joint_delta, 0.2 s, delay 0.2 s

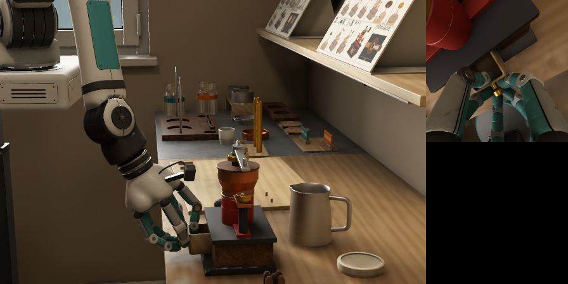R joints 59 46 115 78 26 42, 414 -371 35, 48 5 -88, -87 -8 -48, 18, tips 0 -21 146, 15 -2 143, 8 14 144, -7 13 143, -14 -3 143. Torso joints 761. Base. Camera 472 -1559 488, 0 97 -22, 100 0 -1

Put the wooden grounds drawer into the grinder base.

R500503498501501498503t500498500i501500500m501502500r500501500l498499500 B500500500
